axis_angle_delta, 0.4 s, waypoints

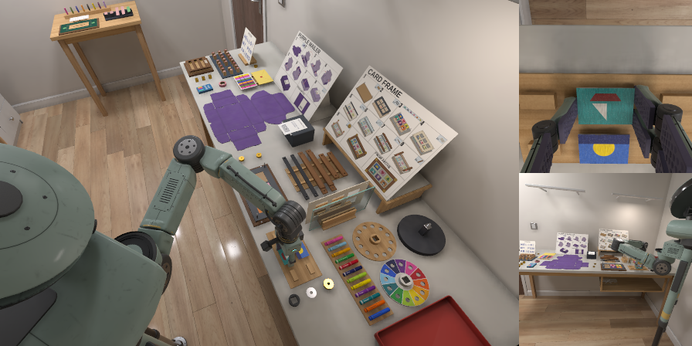R 503 -293 26, 0 0 -100, 68 73 0, 56. Base. Camera 140 -405 920, 56 30 -77, 43 -90 -4

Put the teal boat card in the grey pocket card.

position: 0.0 0.0 1.4; gripper: 5.2
